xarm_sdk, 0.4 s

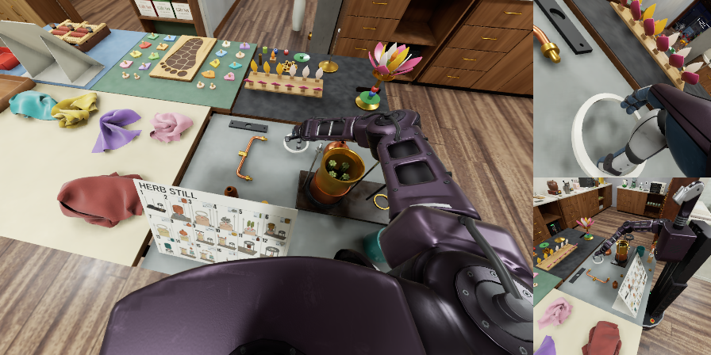R 621 -175 41, 0 0 -100, 100 0 0, 71, tips 12 1 105, 19 85 104, 5 84 105, -8 34 56, -18 33 50. Base. Camera 116 -7 663, 47 -3 -88, -7 -100 0
arm.set_servo_cartesian([621.4, -175.0, 40.9, 179.8, 0.1, 89.8])
arm.set_gripper_position(749)
arm.move_thumb(12.2, 0.8, 104.7)
arm.move_index(19.5, 84.7, 104.2)
arm.move_middle(5.4, 84.1, 105.3)
arm.move_ring(-8.4, 34.0, 55.8)
arm.move_little(-18.2, 32.6, 49.9)
base.move(0.0, 0.0, 0.0)

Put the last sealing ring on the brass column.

arm.set_servo_cartesian([617.7, -174.3, 48.8, 179.9, 0.1, 89.9])
arm.set_gripper_position(844)
arm.move_thumb(11.7, -23.9, 95.8)
arm.move_index(21.7, 98.1, 99.7)
arm.move_middle(4.6, 107.3, 99.0)
arm.move_ring(-8.5, 33.8, 56.3)
arm.move_little(-17.8, 32.3, 49.1)
